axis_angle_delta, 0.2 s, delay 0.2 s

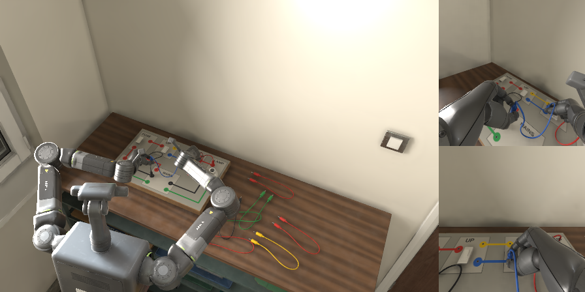R 691 -54 907, 24 50 -83, 89 -46 -2, 0, tips 10 36 124, 17 56 126, 7 45 63, -10 43 56, -22 42 51. L 551 48 996, 53 -46 -71, -68 -74 -2, 0, tips 15 -37 124, 16 -60 125, 7 -45 63, -10 -43 56, -22 -42 51. Base. Camera -485 -560 2364, 65 19 -74, 29 -96 2

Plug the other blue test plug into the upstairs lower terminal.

right position: 0.0 0.0 -1.5; rotation: 0.00 0.00 1.00 5.8; gripper: 0.0; thumb: 0.8 3.0 -1.3; index: 0.5 -2.9 -1.5; middle: 0.0 0.0 0.0; ring: 0.0 0.0 0.0; little: 0.0 0.0 0.0
left position: 0.0 0.0 0.0; thumb: 0.1 -1.4 -0.5; index: 0.2 1.4 -0.5; middle: 0.0 0.0 0.0; ring: 0.0 0.0 0.0; little: 0.1 0.0 0.0
base: 0.0 0.0 0.0
